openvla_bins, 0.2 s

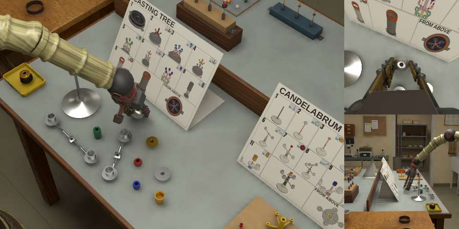R -115 -12 1709, 12 28 95, 95 26 -20, 46. Camera 1382, 1 -62 -78

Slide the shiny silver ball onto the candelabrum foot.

128 107 101 128 126 123 63
